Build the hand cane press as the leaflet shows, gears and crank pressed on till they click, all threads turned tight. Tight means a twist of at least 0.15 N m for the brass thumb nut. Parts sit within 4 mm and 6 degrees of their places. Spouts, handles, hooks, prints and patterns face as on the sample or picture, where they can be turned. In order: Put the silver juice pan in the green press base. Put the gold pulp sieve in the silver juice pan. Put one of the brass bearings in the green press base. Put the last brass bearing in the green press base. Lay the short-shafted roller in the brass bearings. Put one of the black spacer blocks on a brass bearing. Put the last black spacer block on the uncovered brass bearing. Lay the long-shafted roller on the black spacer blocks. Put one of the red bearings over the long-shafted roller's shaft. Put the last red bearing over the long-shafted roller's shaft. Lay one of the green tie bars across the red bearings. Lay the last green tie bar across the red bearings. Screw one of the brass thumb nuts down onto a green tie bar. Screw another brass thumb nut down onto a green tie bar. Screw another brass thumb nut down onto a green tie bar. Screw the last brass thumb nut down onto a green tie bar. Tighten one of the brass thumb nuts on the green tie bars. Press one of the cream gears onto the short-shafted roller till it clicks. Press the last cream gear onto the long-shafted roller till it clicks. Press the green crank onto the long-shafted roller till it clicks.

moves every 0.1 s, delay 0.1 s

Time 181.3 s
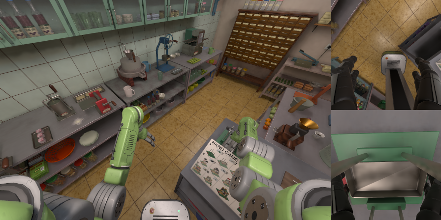C547 R629700355500600499573501569126t518411636i518591636m482590636r482410636e588606298 L463653332500600500600500499126t518574647i518426647m482426647r482574647e452611259

hold
Rt500510505i500486507m500485508r500516508
Rt500503502i500495503m500495503r500505503
Rt500499500i500501500m500501500r500499500
Rt500499499i500501499m500501499r500499499
Rt500499498i500501499m500501499r500499499
Rt500498498i500502499m500502499r500498499
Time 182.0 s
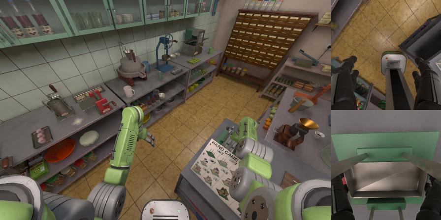C547 R629700355500600500573500569126t518409635i518593634m482593634r482408635e588607298 L463653332500600500600500499126t518574647i518426647m482426647r482574647e452611259

Rt500495495i500507496m500506496r500494496
Rt500494496
Rt500496498i500503498m500503498r500496498
hold
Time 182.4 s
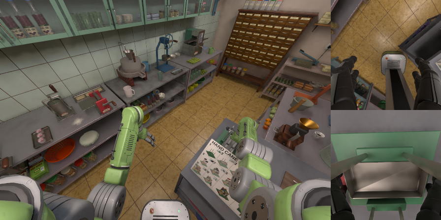C547 R629701355500600500573500569126t518403630i518599631m482597632r482403632e587608297 L463652332500600500600500499126t518574647i518426647m482426647r482574647e452611259

Rt500499500i500499500
R499496498e498505498
R499492498e497504497
R499487499e498500497
R499481499e497499497
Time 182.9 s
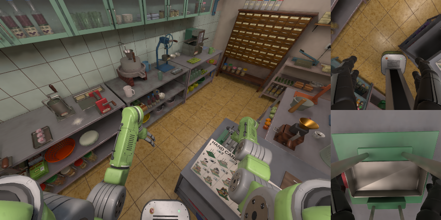C547 R629699355500600500573500569126t518402630i518597632m482598632r482401631e587609296 L463652332500600500600500499126t518574647i518426647m482426647r482574647e452611259

R498473498
R499464499
R499454499
R499448499
